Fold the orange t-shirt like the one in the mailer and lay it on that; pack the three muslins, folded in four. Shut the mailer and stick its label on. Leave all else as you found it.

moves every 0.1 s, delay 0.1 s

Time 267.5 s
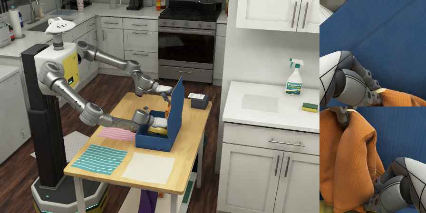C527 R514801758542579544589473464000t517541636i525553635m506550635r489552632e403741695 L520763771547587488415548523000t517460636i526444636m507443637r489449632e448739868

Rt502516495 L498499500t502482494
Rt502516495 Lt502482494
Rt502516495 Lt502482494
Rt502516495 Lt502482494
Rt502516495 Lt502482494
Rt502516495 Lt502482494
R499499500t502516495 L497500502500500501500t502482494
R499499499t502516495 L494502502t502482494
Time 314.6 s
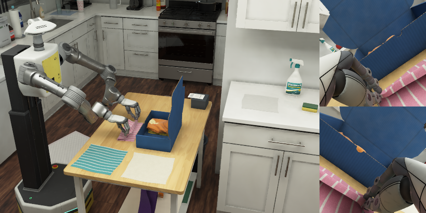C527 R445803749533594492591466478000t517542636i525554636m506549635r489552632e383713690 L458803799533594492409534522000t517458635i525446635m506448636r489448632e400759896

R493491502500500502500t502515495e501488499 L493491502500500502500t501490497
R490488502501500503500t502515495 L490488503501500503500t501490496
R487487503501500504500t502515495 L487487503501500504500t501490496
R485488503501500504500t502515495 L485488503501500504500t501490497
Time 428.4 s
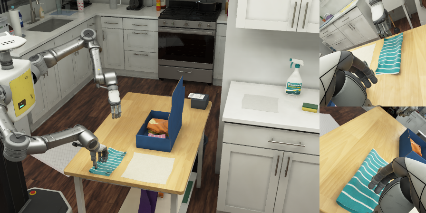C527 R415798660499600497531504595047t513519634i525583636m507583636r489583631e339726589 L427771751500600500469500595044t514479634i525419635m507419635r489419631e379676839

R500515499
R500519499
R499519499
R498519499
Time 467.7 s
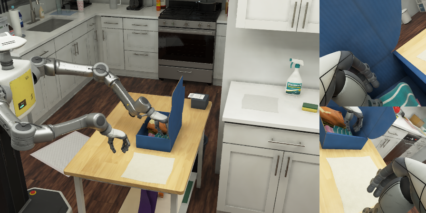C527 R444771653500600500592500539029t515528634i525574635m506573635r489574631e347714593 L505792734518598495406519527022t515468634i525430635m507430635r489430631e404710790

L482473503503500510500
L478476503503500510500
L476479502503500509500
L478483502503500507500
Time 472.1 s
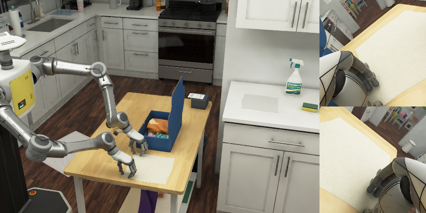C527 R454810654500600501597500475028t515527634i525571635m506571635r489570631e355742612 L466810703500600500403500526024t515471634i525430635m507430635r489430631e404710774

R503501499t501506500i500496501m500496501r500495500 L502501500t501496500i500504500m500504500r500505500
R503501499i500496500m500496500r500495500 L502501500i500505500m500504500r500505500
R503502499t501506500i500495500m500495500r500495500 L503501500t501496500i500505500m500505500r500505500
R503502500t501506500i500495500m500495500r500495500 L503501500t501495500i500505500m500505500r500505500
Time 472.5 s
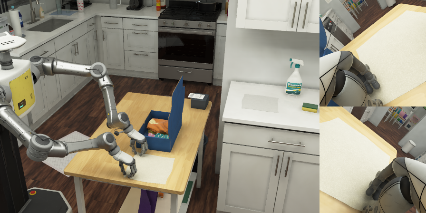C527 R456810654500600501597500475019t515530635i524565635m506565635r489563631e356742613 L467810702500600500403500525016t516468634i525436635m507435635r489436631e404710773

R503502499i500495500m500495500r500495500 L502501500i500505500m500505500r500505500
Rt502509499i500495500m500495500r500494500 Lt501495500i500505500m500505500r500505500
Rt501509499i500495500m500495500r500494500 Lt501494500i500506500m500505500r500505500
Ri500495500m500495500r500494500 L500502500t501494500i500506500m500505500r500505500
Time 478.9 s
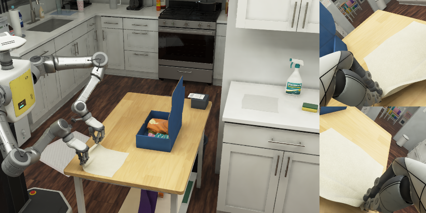C527 R393800669501600500595499469000t517541636i525552635m507553636r489551632e333751596 L406798718501600500405501532000t517457635i525450634m506447636r489449632e403699797

R514491496499500497500t502517495 L517490495499500497500t501488496e500493499
R514493495499500496500t502517495 L517493495499500496500t501488496e501496500
R514494495499500495500t502517495 L517493495498500496500t501488496e500498500
R514497495499500495500t502517495 L517496495498500495500t501488496
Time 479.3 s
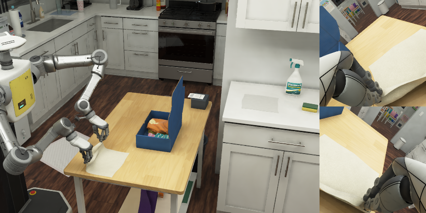C527 R400797667506600498595494468000t517541636i525552635m507553636r489551632e335748596 L413794715506600498405506531000t517457635i525450634m506447636r489449632e403697797

R514498495498500496500t502517495 L518497494498500495500t501488496
R515498495498500496500t502517495 L518498494499500496500t501488496
R515500496499500496500t502517495e504496501 L518500494499500496500t501488496
R515500496499500496500t502517495 L518501494498500496500t501488496
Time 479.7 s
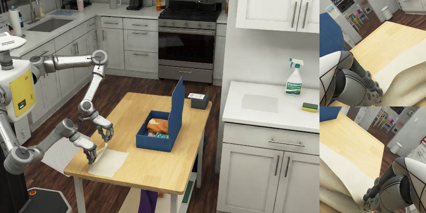C527 R407797665511599496594488469000t517540636i525551635m507553636r489551632e336747596 L422794712512599497406512531000t517457635i525449635m506447636r489449632e403698796

R514501495498500495500t502517495 L517502495498500495500t501488496e501507496
R514503495498500494500t502517495 L517503495498500494500t501488496e502508496
R514504495498500494500t502517495 L517505494498500494500t501488496e501512494
R513505496498500494500t502517495e501503502 L516507494498500494500t501488496e501514495
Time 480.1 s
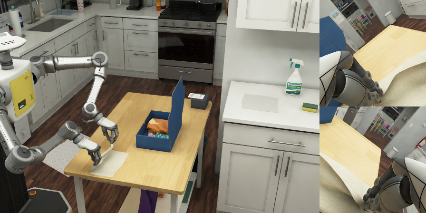C527 R414798663518598494593481469000t517540636i525551635m507553636r489551632e336748597 L430795710519598494407520531000t517457635i525449635m506447636r489449632e404702794

R513507497498500494500t502517495e499507503 L515508496497500494500t501488496e500516496
R512508497498500493500t502517495e498509504 L514509496497500494500t501488496
R510509497499500494500t502517495 L512511496498500494500t501488496
R508510497499500495500t502517495 L511512497498500494500t501488496
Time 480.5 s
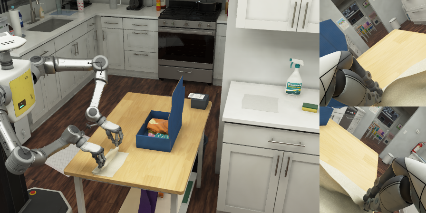C527 R420802661527596491591471470000t517540636i525551635m507553636r489551632e336751598 L438800707527596491409529530000t517457635i525449635m506447636r489449632e404708792

R506509498499500495500t502517495 L508510498498500495500t501488496
R504507499499500496500t502518494 L505509499499500496500t501488496
R502504500t502518494 L502505499499500498500t501488496
R500501500500500499500t502518495 L501502500t501488496
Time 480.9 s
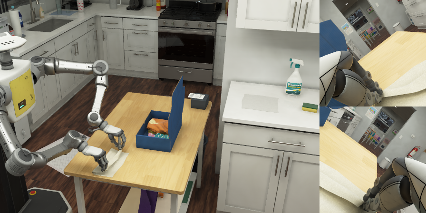C527 R423805660532594490589467470000t517540636i525551635m507553636r489551632e335753599 L441804706533594490411534530000t517457635i525449635m506447636r489449632e404714791

Rt502518495 Lt501488496
Rt502518494 L499499501t501488496
Rt502518494m500495498 Lt501488496
Rt502518494 Lt501488496
R500500500t502518495 L500500501t501488496
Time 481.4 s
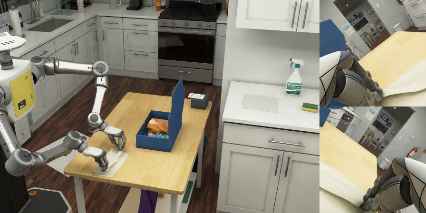C527 R423805660532594490589466470000t517540636i525551635m507552636r489551632e335753599 L441804706533594489411534529000t517457635i525449635m506447636r489449632e403714791

R501503499t502518495 L501504500t501488496
R502505498t502518495 L502508499t501488496
R503506498t502518494 L503509499t501488496
R503505498t502518494 L502508499t501488496e500505494
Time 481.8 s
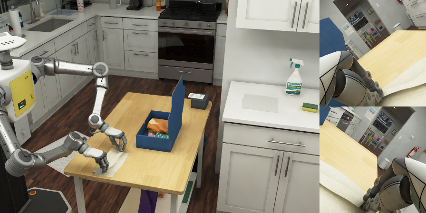C527 R424807659532594490589466470000t517540636i525551635m507553636r489551632e335754600 L442807706532594489411534529000t517457635i525449635m506447636r489449632e403717791

Rt502518494 L501504500t501488496e500503496
Rt502518495 Lt501488496e500501498
Rt502518495 Lt501488496
Rt502518495 Lt501488496
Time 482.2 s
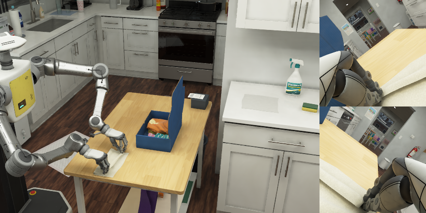C527 R424808658532594490589466470000t517540636i525551635m507553636r489551632e335754600 L442808705533594489411534529000t517457635i525450634m506447636r489449632e403717790

Rt502518494 Lt501488496
R500499500t502517494r500501500 L500499500t501489497i498504499m500503498r500499500
R504499499t501509497i500503501m499502499r499506500 L503499499t500496498i500497500m500497499r500494500
R507499498t500498498i501513501m499512499r500513500 L506499498t499506499i500488501m500488500r500486500
R509499497500500501500t499492498i500514500m500517499r500516500 L508499498501500501500t498512500i501483502m500484501r500483500
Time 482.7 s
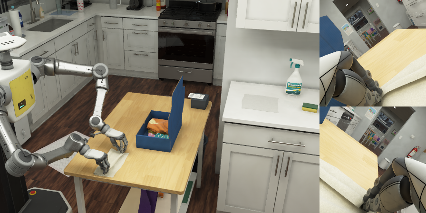C527 R426808658532594490589466470000t517540636i525553635m507554636r489555632e335754600 L443808705532594489411534529000t517456634i525446635m506444636r489445631e403717789

R509499497t498489499i500517500m500514500e507494501 L507499498t498512501i500485501m500487500r500488500
R509498497t499493500i500510500r500507500 L507498498i499493499m500494499r500494500
R508498498i500504500m500502500 L507499498i499498499
R508499498500500501500 L507499498500500501500
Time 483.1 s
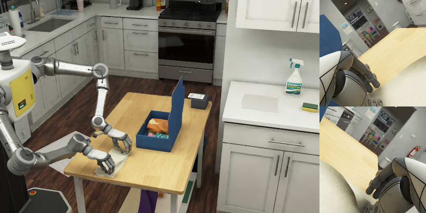C527 R430808657531594490590467470023t515532634i525570635m507570635r489570632e338752600 L447808704532594490410533530022t515468635i525431635m506430635r489430631e403717788

R509499497 L507499498
R509498497 L507498498
R509498498501500500500 L506499498500500501500e501498493
R508498498501500501500 L507499498
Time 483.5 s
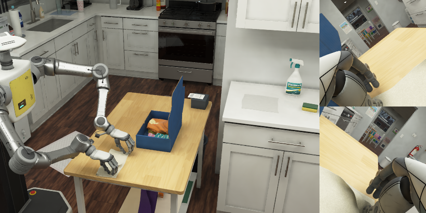C527 R434808655530595490590468470022t515531634i525570635m507570635r489570632e339751601 L450808703530595490410532530022t515469635i525430635m506430635r489430631e404716787

R507499498 L506499498
R504499499 L503499499
hold
hold
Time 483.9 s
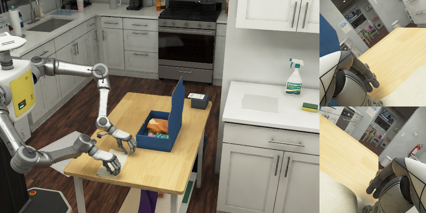C527 R437808654529595491590469470022t515531634i525570635m507570635r489570632e340751602 L453808702530595490410531530022t515469635i525430635m506430635r489430631e404716786

hold
hold
R501493500500500502500 L501492500501500502500
R503486499501500504500e508486498 L503485500501500504500
R503482499501500504500e509483497 L504481499501500504500
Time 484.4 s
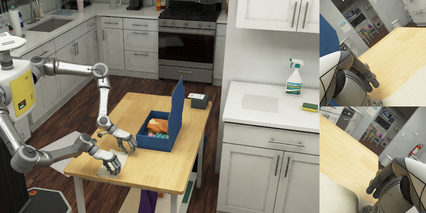C527 R437805654526596492591473469022t515532634i525570635m507570635r489570632e341748601 L454805702526596491409528530022t515469635i525430635m506430635r489430631e404713786

R503482499501500504500 L502483499502500504500
R504482499502500504500 L502483499502500505500
R504483499502500504500 L503484499501500504500
R502489500501500503500 L502489500501500502500
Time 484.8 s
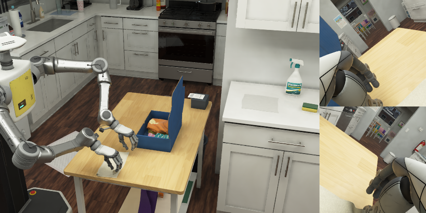C527 R439799654521598494592478469022t515532634i525570635m507570635r489570632e344743600 L455799701521598493407522531022t515469635i525430635m506430635r489430631e405705785

hold
hold
hold
hold
R498497500500497501500t500498500i500501500m500501500r500502500 L498496502500501501500i500499500m500499500r500499500e501496499
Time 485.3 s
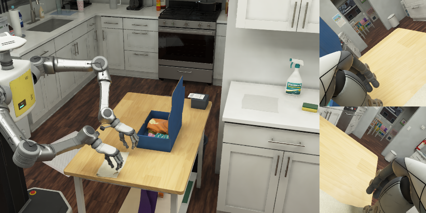C527 R439798654520598494593479469022t515531634i525570635m507570635r489571632e344742600 L455798701520598494407521531023t515469635i525430635m506430635r489430631e405704785

R498494499500494501500t499495500i500505500m500505500r500505500 L497493504500503501500t499504499i500496500m500496500r500495500e501491503
R497491498499491502500t499492499i500508500m500508500r500508500 L496490507501505502500t499507499i500492500m500493500r500492500
R496490498499488503500t498490499i500510500m500510500r500510500 L495489508501507502500t498510500i500491500m500491500r500491500
R496490498500486503500t499492500i500508500m500508500r500508500 L494487510501507502500t499507500
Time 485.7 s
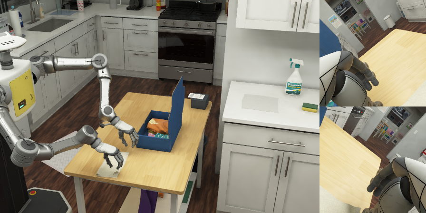C527 R438795653517598495597482481038t514524634i525578635m507578635r489579632e343737596 L453795703518598493409519537037t514476634i525423635m506423635r489422631e404699788

R497490497501485503500 L493487511502508503500i500497500r500497500
R496491497500485503500 L494486512502508503500
R496491498500485504500 L493487512501508503500
R496492498500485504500e500477492 L493487512501508503500
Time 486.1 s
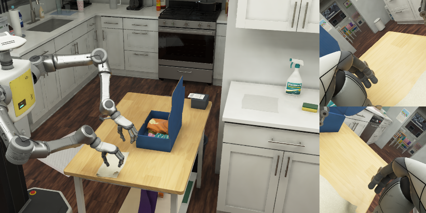C527 R436792652512599499599488506048t513519634i525583635m507583635r489583632e341729591 L450789709513599494414514549043t514479634i525420635m506420635r489419631e403692795

R497492498500485503500e500476493 L493488513502508503500
R496493498500485503500 L493489513502508503500
R496494499500485504500 L493488514501508503500
R496496499500485504500 L493489514501508503500
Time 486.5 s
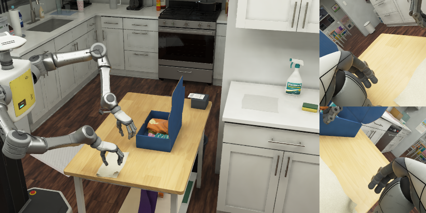C527 R435790651508600500596492525048t513519634i525583635m507583635r489583632e340720588 L448785713509599495419510558043t514479634i525420635m506420635r489419631e401686801

R496497501500485504500 L493490514502508503500
R496498500500485504500 L493491515502508503500
R496498501500485503500 L492491515501509502500
R496498501500485502500 L492491516501509502500
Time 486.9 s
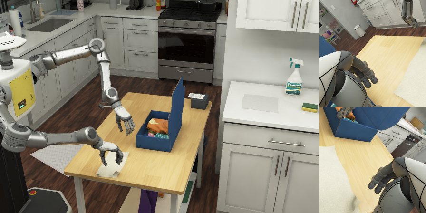C527 R434789651503600501589497546048t513519634i525583635m507583635r489583632e342711588 L445781719505600496427506568043t514479634i525420635m506420635r489419631e399680806

R495499502499484501500 L492491516501509501500
R495500502499484501500 L492492517501509501500
R495501502499485501500 L491493518501509501500
R495502502499485501500e513482511 L491492517501509501500e496495505
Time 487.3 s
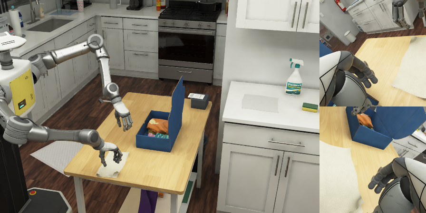C527 R432790651501600501576499565048t513519634i525583635m507583635r489583632e345703591 L442778726503600497437504577043t514479634i525420635m506420635r489419631e395675812

R495503501499485501500 L491492518501509501500e493489509
R495503502499485501500 L491492519501509501500e492489510
R494504502499484501500 L491493520501509501500e492491510
R493505502499484501500 L491493520501509501500e493492508
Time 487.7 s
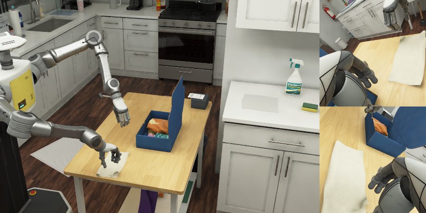C527 R430792652501600500559500581048t513519634i525583635m507583635r489583632e348701593 L438775734502600498448503585043t514479634i525420635m506420635r489419631e391671818

R494506502499485501500 L491493520501509501500
R494507502498485501500 L490494521501509501500
R494507502499484501500 L490495520501509501500
R494507502499485501500 L491495520501509501500
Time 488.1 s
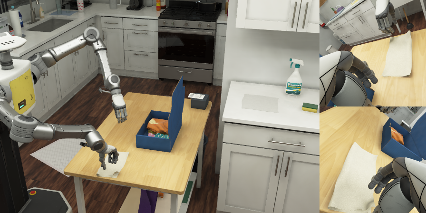C527 R428795652500600498539502592048t513519634i525583635m507583635r489583632e349707594 L434773743501600499460501591043t514479634i525420635m506420635r489419631e387667823

R495508502499487501500 L492496519501508501500
R496506501499490501500 L493496515500506501500
R496505501499492501500 L494497511500504501500
L497498506
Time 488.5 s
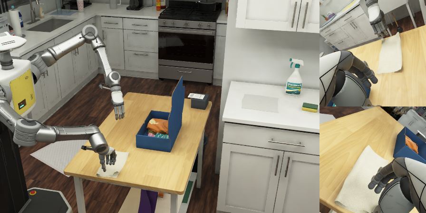C527 R426798653499600497524504597048t513519634i525583635m507583635r489583632e351711596 L432771749500600499468501595043t514479634i525420635m506420635r489419631e384665827

R498500500500499500500 L498499502
hold
hold
hold
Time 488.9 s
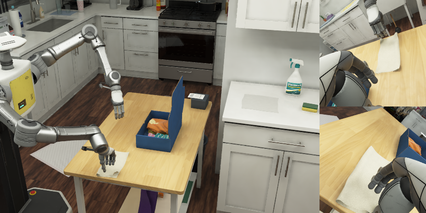C527 R426798653499600497523503597048t513519634i525583635m507583635r489583632e351712596 L431771750500600499469501595043t514479634i525420635m506420635r489419631e384665827

hold
R499507501500499500500e504504505
R499515501
R499519502500499500500
R499519501
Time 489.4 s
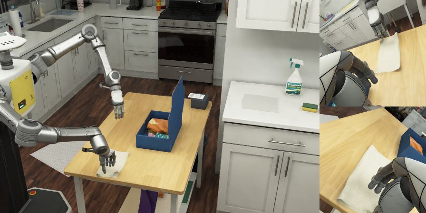C527 R426802653499600497522503598048t513519634i525583635m507583635r489583632e352715598 L431771750500600499469501595043t514479634i525420635m506420635r489419631e384665827

R499519500 L499499500
R499517501500499499500
R499510501
R499503500
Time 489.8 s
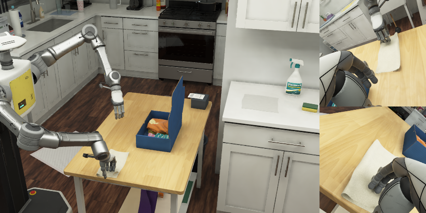C527 R427810654499600497521503598047t513519634i525582635m507582635r489583632e353720599 L431771750500600499469500595043t514479634i525420635m506420635r489419631e384665827

Rm500500501
hold
hold
R498501496m500501501
R497502493501500500500
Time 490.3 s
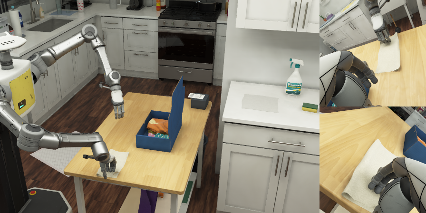C527 R427810654500600497520503598047t513519634i525582635m507582635r489583632e352720599 L431771750500600499469501595043t514479634i525420635m506420635r489419631e384665827

R496502489503501500500
R496503486503501499500
R496503487505500499500e493508496
R496504489507500499500
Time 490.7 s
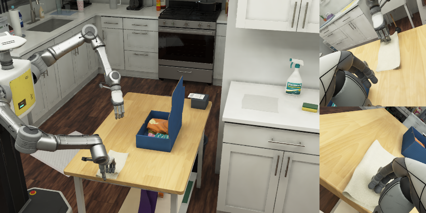C527 R426810650501600502521498598048t513519634i525583635m507584635r489583632e349722596 L431771750500600499469501595043t514479634i525420635m506420635r489419631e384665827

R496504491509500499500
R497504492511500498500m499498500
R497505493512500498500
R497505494513500498500m500497500
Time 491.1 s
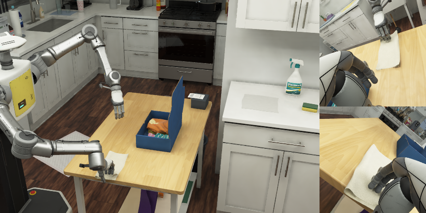C527 R425812647504599517521483596049t513519634i525583635m506584636r489583632e345730595 L431771750500600499469501595043t514479634i525420635m506420635r489419631e384665827

R497505495513500497500m500497500
R498505495513500497500
R498505495513500498500m500497500
R498506496513500498500
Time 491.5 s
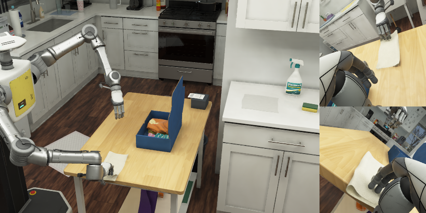C527 R425813646508593535519464591048t513519634i525583635m506583636r489584632e342740596 L431771750500600499469501595043t514479634i525420635m506420635r489419631e384665827

R498506497512500497500m500497499
R498506498511500498500
R498505498509500499500m500496499
R498504499506500499500
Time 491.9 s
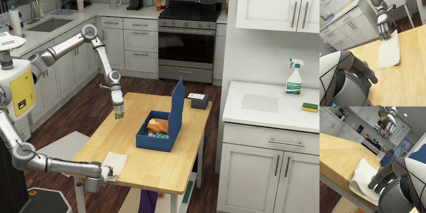C527 R425815645511585551518448583049t513519634i525583635m506584635r489584632e342747601 L431771750500600499469501595043t514479634i525420635m506420635r489419631e384665827

R498503499503500499500m501495499
hold
R498501500
Rm500494499
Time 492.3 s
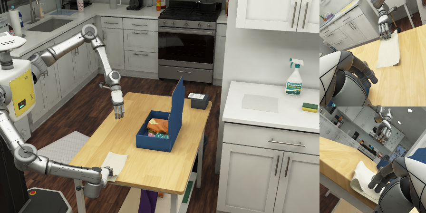C527 R425816645512583555517444581049t513519634i525583635m507584635r489584632e342749602 L431771750500600499469501595043t514479634i525420635m506420635r489419631e384665827

Rt500502500i500498500m500498500r500498500
R498500500t501505500i500495500m499500500r500494500
R498499501t501508500i500492500r500491500
R499498502t502510500i500489500r500490500
R499498502t502511500i499500500r500490500
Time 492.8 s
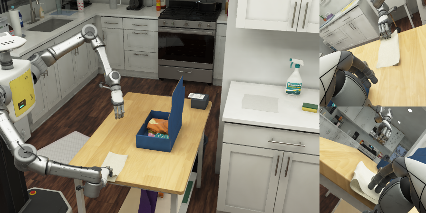C527 R425815645512583555517444581039t515527634i525580636m506584635r489575632e342748601 L431771750500600499469500595043t514479634i525420635m506420635r489419631e384665827

R499498501t500500499i499498499m500499500r500501499
R499498501t500503499i499495499m500496500r500500499
R499498502t500501500i500495500m501497500r500498499
R499497502t500501500i501493500m501495500r500500501
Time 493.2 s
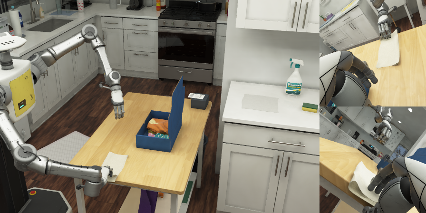C527 R425815646511583555517444581031t516532634i524576635m506581635r489573631e341748601 L431771750500600499469500595043t514479634i525420635m506420635r489419631e384665827

R499496502t500501501i500491500m500493500r500501500
Rt500502500i500495500m500491500
R499498501i500494500m500490500
Rt500500499i500498500m500501500
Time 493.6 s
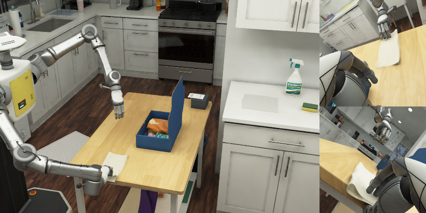C527 R425814646511583555517444581022t516533634i525571636m507572635r489574631e341748601 L431771750500600499469501595043t514479634i525420635m506420635r489419631e384665827

Rt500504499i499495499m500501500
Rt501509498i499493498m500499499r500499500
Rt501509498
Rt500506499
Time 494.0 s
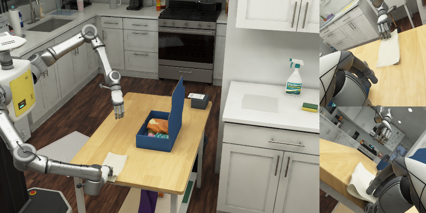C527 R425813647511583555517444581011t517541632i525567635m507571635r489573631e341748601 L431771750500600499469501595043t514479634i525420635m506420635r489419631e384665827

Rt499503500i500495499r500499500
R498498500t499499500i500496499
R498496500t499499500
R499495500t499500500i499496499m500499500
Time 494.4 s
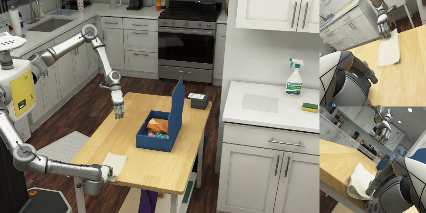C527 R425813646511583555517444581010t517541632i525564635m507571635r489573631e341747600 L431771750500600499469500595043t514479634i525420635m506420635r489419631e384665827

R499495500t499502500
R499494500t500503500i500498500r500499500
R499494500t500503499i500498500m500499500
R499494500t499503499m500498500
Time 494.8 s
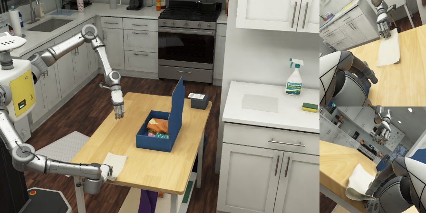C527 R425811646511583555517444581006t518544632i524561634m507570635r489572631e340746599 L431771750500600499469500595043t514479634i525420635m506420635r489419631e384665827

R499495500t499502500i500498500r500499500
R499495500t499502500
R499495500t499502500i500498500m500499500
Rt499503499i500497499m500498500r500499500
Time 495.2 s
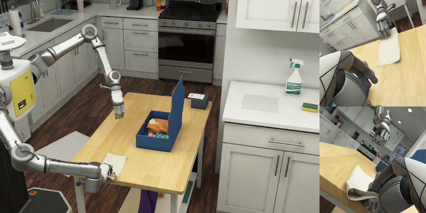C527 R425809646511583555517444581003t518545632i524561635m507568634r489571631e340746598 L431771750500600499469500595043t514479634i525420635m506420635r489419631e384665827

Rt499503499
R498499501t500503499m500498500
Rt500503499i499497499
Rt500503499r500499500
